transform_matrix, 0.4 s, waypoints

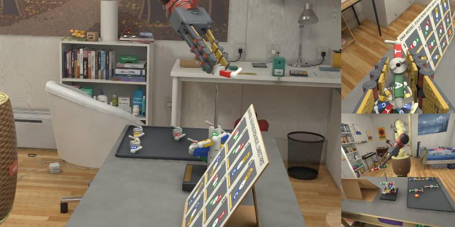R 732 -45 325, 46 -67 -58, -82 -57 1, 31. Camera 696 -1428 527, -5 97 -24, 100 6 3
matrix: 0.343 -0.819 0.461 0.732 -0.469 -0.574 -0.671 -0.045 0.814 0.014 -0.581 0.325; gripper: 0.031

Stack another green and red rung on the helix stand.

matrix: 0.343 -0.818 0.461 0.734 -0.468 -0.574 -0.671 -0.019 0.814 0.014 -0.580 0.313; gripper: 0.000
